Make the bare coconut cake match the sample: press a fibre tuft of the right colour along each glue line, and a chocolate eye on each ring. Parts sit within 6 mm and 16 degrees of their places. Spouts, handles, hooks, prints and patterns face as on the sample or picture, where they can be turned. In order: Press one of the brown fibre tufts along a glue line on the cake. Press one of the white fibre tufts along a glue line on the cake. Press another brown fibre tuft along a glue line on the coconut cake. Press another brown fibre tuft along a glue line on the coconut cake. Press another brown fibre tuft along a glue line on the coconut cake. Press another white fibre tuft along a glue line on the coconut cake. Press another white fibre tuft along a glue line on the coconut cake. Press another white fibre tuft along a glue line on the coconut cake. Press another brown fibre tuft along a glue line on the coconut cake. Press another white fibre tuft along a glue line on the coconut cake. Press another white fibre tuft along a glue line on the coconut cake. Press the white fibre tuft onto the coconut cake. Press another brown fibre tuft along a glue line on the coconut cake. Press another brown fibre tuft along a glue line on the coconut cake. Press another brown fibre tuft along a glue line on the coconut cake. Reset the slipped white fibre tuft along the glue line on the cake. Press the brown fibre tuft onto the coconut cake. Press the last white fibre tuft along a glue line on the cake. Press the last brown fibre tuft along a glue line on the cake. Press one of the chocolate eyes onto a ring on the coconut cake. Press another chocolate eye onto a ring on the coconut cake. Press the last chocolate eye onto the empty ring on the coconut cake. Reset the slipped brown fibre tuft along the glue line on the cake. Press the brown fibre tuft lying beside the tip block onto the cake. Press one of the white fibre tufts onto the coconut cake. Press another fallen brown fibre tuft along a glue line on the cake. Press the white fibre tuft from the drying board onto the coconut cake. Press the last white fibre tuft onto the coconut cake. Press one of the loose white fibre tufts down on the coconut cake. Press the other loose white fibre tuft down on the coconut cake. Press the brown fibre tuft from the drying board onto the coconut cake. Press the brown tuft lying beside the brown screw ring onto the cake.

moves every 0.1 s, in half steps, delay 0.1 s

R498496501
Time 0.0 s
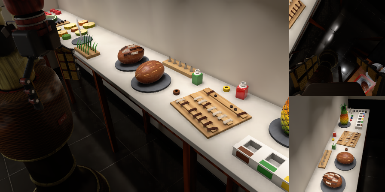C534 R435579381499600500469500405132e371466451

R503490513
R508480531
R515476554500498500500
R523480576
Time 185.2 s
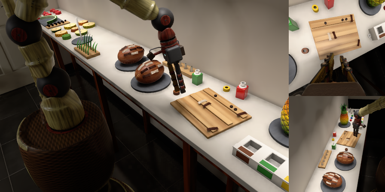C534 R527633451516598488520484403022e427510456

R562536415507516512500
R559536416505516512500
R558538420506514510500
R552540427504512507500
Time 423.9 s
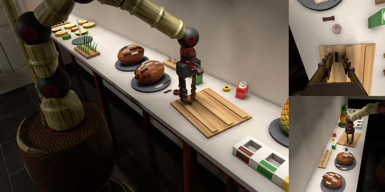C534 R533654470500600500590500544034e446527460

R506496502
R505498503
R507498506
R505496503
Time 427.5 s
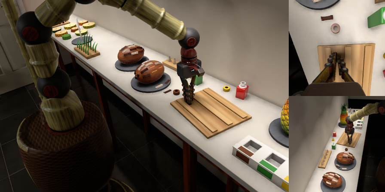C534 R534655470500600500590500544006e447527460

R498500501
hold
R498500499
hold
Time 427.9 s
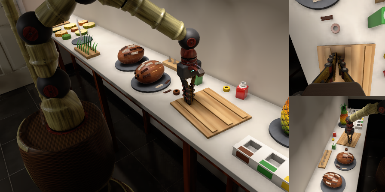C534 R534655470500600500590500544006e447527460

R498496499
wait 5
R498498499
hold
R500498500
R502498501
R503498503
R503498503
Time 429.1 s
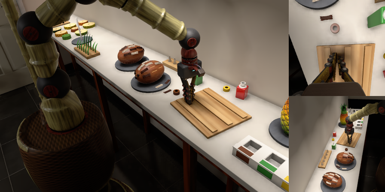C534 R535655470500600500590500544006e447528460

R503498503
R504498501
R504498501
R503498503
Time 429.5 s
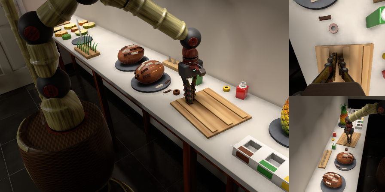C534 R536655471500600500590500544006e449528460

hold
hold
R498492499
R496486499500500500507
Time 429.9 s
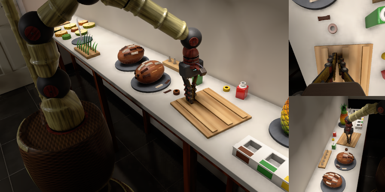C534 R536655471500600500590500544006e449528460

R495480497
R493478496500500500514
R491482496
R493492496
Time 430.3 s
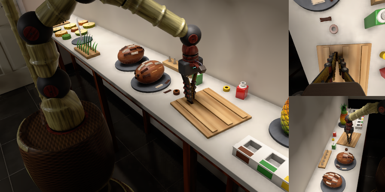C534 R535651470500600500590500544013e447526460

R494498498
hold
hold
R498496499
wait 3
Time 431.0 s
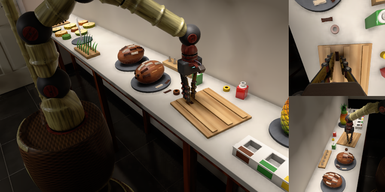C534 R535652470500600500590500544020e446526460

R500498500
hold
R498498499
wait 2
R498498499
R498500499
